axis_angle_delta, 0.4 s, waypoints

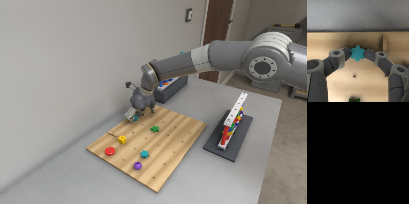R 909 -117 37, 38 -6 -92, -17 -99 0, 24, tips 0 -25 176, 30 104 172, 0 22 177, -30 107 171. Base. Camera 469 536 595, 40 -76 -52, -88 -47 1

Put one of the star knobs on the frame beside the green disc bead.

position: -0.5 -0.1 2.2; rotation: -0.14 0.35 0.93 0.5; gripper: 0.9; thumb: 0.0 0.3 -0.1; index: 0.0 -0.2 0.1; middle: 0.0 -0.3 -0.1; ring: 0.0 0.5 -0.3
base: 0.0 0.0 0.0
